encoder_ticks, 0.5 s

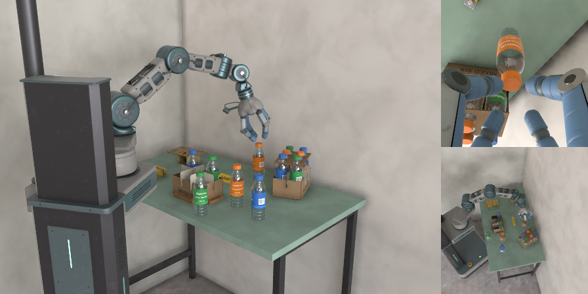R joints -19 59 47 64 19 52 -16, 597 -363 194, 6 -32 -95, 75 -61 26, 43, tips 0 -31 157, 31 0 157, 0 31 158, -31 0 157. Torso joints 579. Base. Camera -1210 -688 696, 92 25 -29, 26 -97 -1
1829,2719,2586,2777,2269,2640,1863,43,0,-31,157,31,0,157,0,31,158,-31,0,157,579,0,0,2048

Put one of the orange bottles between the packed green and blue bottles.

1818,2731,2590,2792,2265,2624,1874,43,0,-31,157,31,0,157,0,30,158,-30,0,158,579,0,0,2048
